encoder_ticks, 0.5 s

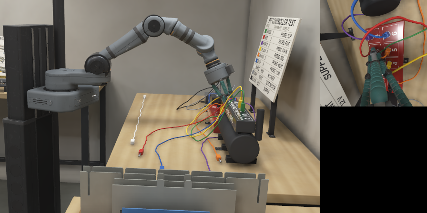R joints -21 -2 46 72 -35 45 67, 766 216 943, 48 -6 -88, -58 -77 -27, 16. Torso joints 728. Base. Camera 1033 -1457 1347, -33 92 -23, 94 34 3
1814,2020,2570,2869,1655,2559,2807,16,728,0,0,2048

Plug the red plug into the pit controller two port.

1814,2020,2571,2869,1655,2559,2807,28,728,0,0,2048
